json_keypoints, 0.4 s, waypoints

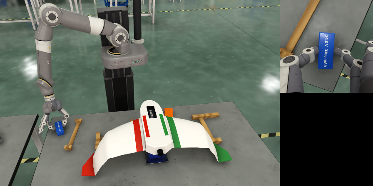R 286 -439 40, 36 8 -93, 21 -98 0, 36, tips 0 -31 175, 30 109 170, 0 28 177, -30 109 169. Base. Camera 1331 -142 981, -79 17 -59, 23 97 -2
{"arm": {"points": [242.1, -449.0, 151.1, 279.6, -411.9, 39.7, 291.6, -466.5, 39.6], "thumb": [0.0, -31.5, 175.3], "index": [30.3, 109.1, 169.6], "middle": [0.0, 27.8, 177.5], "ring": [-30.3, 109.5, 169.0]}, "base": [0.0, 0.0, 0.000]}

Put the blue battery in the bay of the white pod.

{"arm": {"points": [244.5, -446.7, 173.9, 283.6, -416.8, 62.6, 292.4, -456.8, 62.5], "thumb": [0.0, -12.1, 168.6], "index": [30.3, 107.4, 170.0], "middle": [0.0, -0.2, 166.6], "ring": [-30.3, 98.7, 174.7]}}
